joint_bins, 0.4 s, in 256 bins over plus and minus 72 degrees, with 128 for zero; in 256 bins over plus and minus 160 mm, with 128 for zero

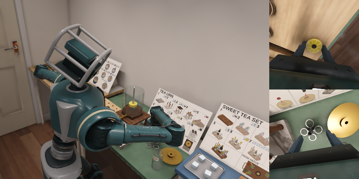R joints 84 25 -101 94 76 -72 60, 483 -66 77, 14 4 -99, 21 -98 -1, 80. L joints 93 113 -122 119 -107 64 -54, 212 496 35, 0 0 -100, -89 -45 0, 54. Torso joints 357. Base. Camera -192 -808 907, 49 74 -45, 85 -52 7

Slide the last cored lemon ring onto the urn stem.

128 128 128 128 128 128 128 184 132 133 141 136 133 145 127 119 128 128 128 128
